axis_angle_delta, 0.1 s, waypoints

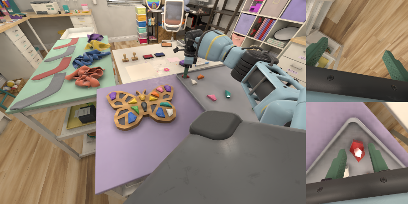R 524 -639 33, 0 0 -100, 52 -85 0, 43. L 414 335 286, 0 0 -100, 0 100 0, 110. Base. Head -43 46. Camera 198 -55 431, 51 -47 -72, -68 -73 0

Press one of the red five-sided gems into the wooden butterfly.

right position: 0.0 0.0 -0.6; rotation: 0.29 -0.96 -0.07 0.1; gripper: 1.9
left position: 0.0 0.0 0.0
base: 0.0 0.0 0.0
head: 0.9 -0.1
